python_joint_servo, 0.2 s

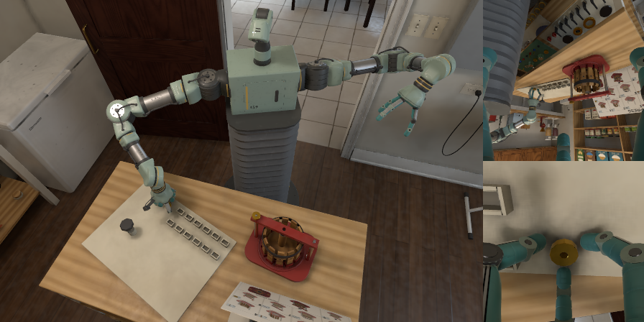R joints 78 79 -108 109 -124 73 -9, 353 -461 27, 0 0 -100, -93 -38 0, 43, tips 0 -30 146, 26 14 146, -25 15 146. L joints 110 107 -77 109 -98 128 22, 257 466 363, 22 -54 -82, 65 71 -29, 142, tips 0 82 147, 71 -41 147, -71 -41 147. Torso joints 492. Base. Camera 1045 -133 1279, -58 1 -81, 8 100 -4
right.servo_j([1.355, 1.387, -1.883, 1.905, -2.156, 1.282, -0.163])
right.gripper.move(0.043)
right.move_thumb(0.000, -0.030, 0.146)
right.move_index(0.026, 0.014, 0.146)
right.move_middle(-0.025, 0.015, 0.146)
left.servo_j([1.912, 1.860, -1.347, 1.899, -1.718, 2.243, 0.383])
left.gripper.move(0.142)
left.move_thumb(0.000, 0.082, 0.147)
left.move_index(0.071, -0.041, 0.147)
left.move_middle(-0.071, -0.041, 0.147)
torso.move(0.492)
base.move(0.000, 0.000, 0.000)

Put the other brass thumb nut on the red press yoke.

right.servo_j([1.349, 1.385, -1.885, 1.903, -2.158, 1.275, -0.158])
right.gripper.move(0.042)
right.move_thumb(0.000, -0.029, 0.146)
right.move_index(0.024, 0.014, 0.146)
right.move_middle(-0.024, 0.014, 0.146)
